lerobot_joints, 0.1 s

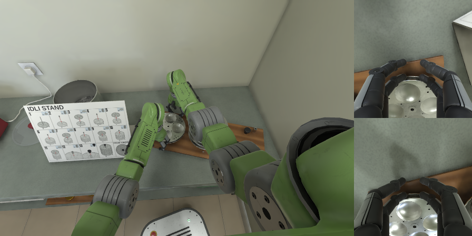R joints 1 35 24 24 149 97 -75, 650 -213 40, 3 -3 -100, -71 -71 0, 28, tips 18 -22 146, 18 22 147, -18 22 147, -18 -22 146. L joints -32 9 42 41 141 115 39, 488 -55 37, -3 2 -100, 71 71 0, 28, tips 18 22 147, 18 -22 147, -18 -22 146, -18 22 146. Torso joints 773. Base. Camera 103 -24 808, 54 -18 -82, -32 -95 0
{"right_j1.pos": 0.9, "right_j2.pos": 35.5, "right_j3.pos": 23.6, "right_j4.pos": 23.9, "right_j5.pos": 149.0, "right_j6.pos": 97.1, "right_j7.pos": -75.1, "right_grip.pos": 22, "right_thumb_x.pos": 18.4, "right_thumb_y.pos": -22.1, "right_thumb_z.pos": 146.3, "right_index_x.pos": 18.4, "right_index_y.pos": 22.1, "right_index_z.pos": 146.6, "right_middle_x.pos": -18.4, "right_middle_y.pos": 22.1, "right_middle_z.pos": 146.7, "right_ring_x.pos": -18.4, "right_ring_y.pos": -22.3, "right_ring_z.pos": 146.4, "left_j1.pos": -32.0, "left_j2.pos": 9.1, "left_j3.pos": 41.8, "left_j4.pos": 41.3, "left_j5.pos": 141.4, "left_j6.pos": 115.3, "left_j7.pos": 38.6, "left_grip.pos": 22, "left_thumb_x.pos": 18.4, "left_thumb_y.pos": 21.8, "left_thumb_z.pos": 146.6, "left_index_x.pos": 18.4, "left_index_y.pos": -21.9, "left_index_z.pos": 146.8, "left_middle_x.pos": -18.4, "left_middle_y.pos": -22.3, "left_middle_z.pos": 146.5, "left_ring_x.pos": -18.4, "left_ring_y.pos": 22.2, "left_ring_z.pos": 146.5, "t1.pos": 772.6, "forward.pos": 0.0, "left.pos": 0.0, "turn_left.pos": 0.0}

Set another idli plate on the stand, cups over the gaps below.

{"right_j1.pos": 0.8, "right_j2.pos": 34.7, "right_j3.pos": 24.6, "right_j4.pos": 24.2, "right_j5.pos": 148.7, "right_j6.pos": 98.1, "right_j7.pos": -75.4, "right_grip.pos": 22, "right_thumb_x.pos": 18.4, "right_thumb_y.pos": -22.1, "right_thumb_z.pos": 146.3, "right_index_x.pos": 18.4, "right_index_y.pos": 22.3, "right_index_z.pos": 146.5, "right_middle_x.pos": -18.4, "right_middle_y.pos": 22.0, "right_middle_z.pos": 146.6, "right_ring_x.pos": -18.4, "right_ring_y.pos": -21.2, "right_ring_z.pos": 146.7, "left_j1.pos": -32.0, "left_j2.pos": 8.9, "left_j3.pos": 42.4, "left_j4.pos": 41.5, "left_j5.pos": 141.1, "left_j6.pos": 115.9, "left_j7.pos": 38.3, "left_grip.pos": 22, "left_thumb_x.pos": 18.4, "left_thumb_y.pos": 21.5, "left_thumb_z.pos": 146.0, "left_index_x.pos": 18.4, "left_index_y.pos": -22.2, "left_index_z.pos": 146.9, "left_middle_x.pos": -18.4, "left_middle_y.pos": -22.1, "left_middle_z.pos": 146.9, "left_ring_x.pos": -18.4, "left_ring_y.pos": 22.2, "left_ring_z.pos": 146.8, "t1.pos": 772.6, "forward.pos": 0.0, "left.pos": 0.1, "turn_left.pos": 0.0}
